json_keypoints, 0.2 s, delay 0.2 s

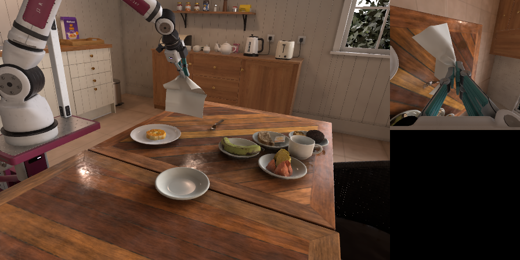R 661 493 222, 0 56 -83, 0 83 56, 2. Camera 1187 -468 422, -40 83 -39, 90 44 4
{"arm": {"points": [661.1, 425.0, 320.8, 661.1, 483.3, 215.3, 661.1, 501.7, 227.8]}}

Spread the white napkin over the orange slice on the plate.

{"arm": {"points": [661.2, 421.4, 316.7, 661.2, 480.7, 211.9, 661.2, 497.2, 223.2]}}
